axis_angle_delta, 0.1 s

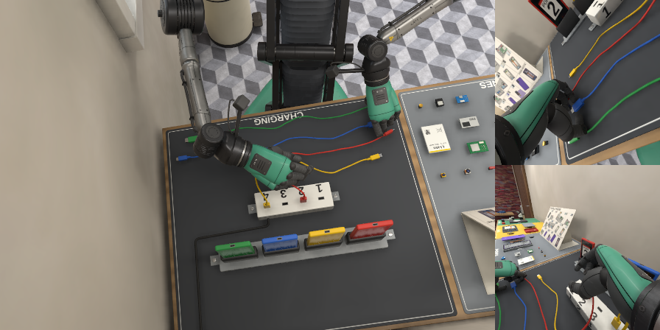R 445 10 159, -29 61 -74, 65 69 32, 13, tips 15 27 124, 15 66 125, 6 43 74, -10 40 66, -21 39 60. L 254 200 -3, -3 17 -99, -97 -23 -1, 14, tips 17 -26 106, 17 -68 107, 6 -43 74, -10 -40 66, -21 -39 60. Base. Camera 771 2 1021, -34 -13 -93, -10 99 -10

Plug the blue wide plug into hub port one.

right position: 0.0 0.0 0.0; gripper: 1.3; thumb: 0.0 0.0 0.0; index: -0.1 0.1 0.0; middle: 0.0 0.0 0.0; ring: 0.0 0.0 0.0; little: 0.1 -0.1 0.0
left position: -0.2 0.1 -0.2; rotation: 0.16 0.99 -0.05 0.3; gripper: 1.4; thumb: 0.0 0.0 -0.1; index: -0.1 0.0 0.1; middle: 0.0 0.0 0.0; ring: 0.0 0.0 0.0; little: 0.0 0.1 0.0
base: 0.0 0.0 0.0
